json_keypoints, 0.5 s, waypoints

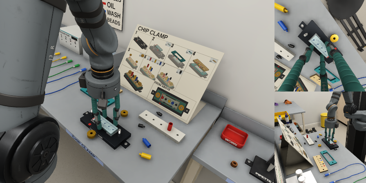R 262 -368 37, 3 -7 -100, -43 90 -8, 49. Base. Camera -195 -233 502, 72 -39 -57, -40 -91 10
{"arm": {"points": [258.1, -359.5, 156.5, 276.4, -398.8, 39.5, 247.1, -336.9, 34.3]}, "base": [0.0, 0.0, 0.000]}

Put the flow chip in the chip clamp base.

{"arm": {"points": [262.2, -369.1, 153.3, 275.5, -396.9, 33.2, 248.7, -340.0, 33.5]}}
